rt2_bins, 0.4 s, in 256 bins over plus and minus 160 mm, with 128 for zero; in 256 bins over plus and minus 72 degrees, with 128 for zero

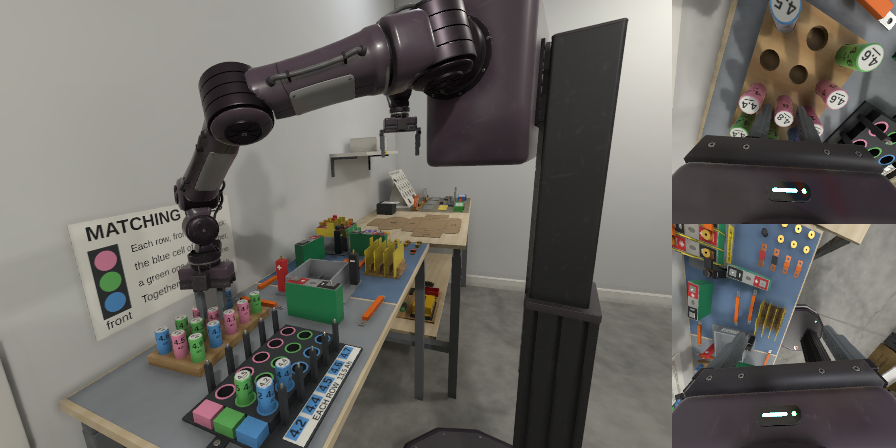R 381 -320 404, 0 0 -100, -82 -57 0, 110. L 539 370 60, 0 0 -100, -80 -59 0, 35. Base. Camera -94 710 407, 59 -78 -22, -80 -59 -5

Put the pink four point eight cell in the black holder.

0 128 128 128 128 128 128 0 128 128 125 128 128 128 255 128 128 128
